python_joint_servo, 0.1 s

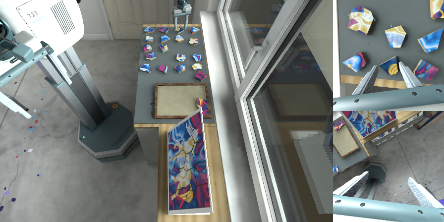R joints 130 50 -99 117 -57 98 -113, 458 -250 561, 0 0 -100, 0 -100 0, 128. L joints 67 94 -122 74 -67 39 -70, 241 812 39, 0 0 -100, -63 -78 0, 68. Torso joints 934. Base. Camera 905 -302 1004, -29 40 -87, 81 58 0
right.servo_j([2.271, 0.874, -1.730, 2.048, -0.999, 1.706, -1.964])
right.gripper.move(0.128)
left.servo_j([1.175, 1.632, -2.128, 1.285, -1.161, 0.682, -1.230])
left.gripper.move(0.068)
torso.move(0.934)
base.move(0.000, 0.000, 0.000)

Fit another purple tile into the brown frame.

left.servo_j([1.162, 1.610, -2.146, 1.263, -1.123, 0.660, -1.251])
